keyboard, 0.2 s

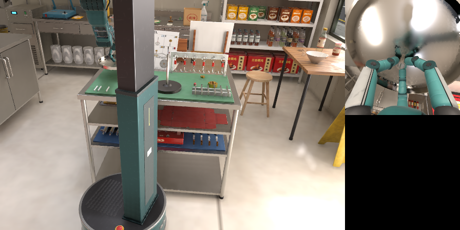R -362 632 1874, -9 98 19, -56 11 -82, 19, tips 0 -18 152, 12 7 151, -18 10 152. Base. Camera 1558, 2 49 87, 100 -4 0

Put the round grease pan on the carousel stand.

> r1 x15
